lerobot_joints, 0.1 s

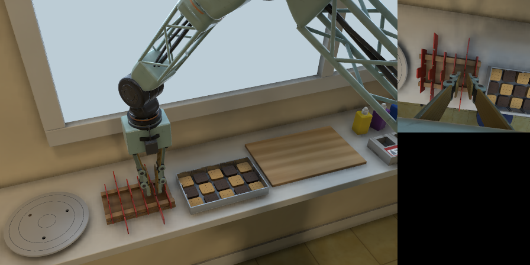R joints -38 49 93 0 39 38, 696 516 51, -1 0 -100, -1 -100 0, 20. Torso joints 107. Camera -145 655 873, 76 -26 -60, -33 -94 -1
{"j1.pos": -37.7, "j2.pos": 48.6, "j3.pos": 93.1, "j4.pos": 0.2, "j5.pos": 38.6, "j6.pos": 38.0, "grip.pos": 12, "t1.pos": 106.7}

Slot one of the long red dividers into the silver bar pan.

{"j1.pos": -37.8, "j2.pos": 48.5, "j3.pos": 93.5, "j4.pos": -0.2, "j5.pos": 37.9, "j6.pos": 38.4, "grip.pos": 0, "t1.pos": 106.7}
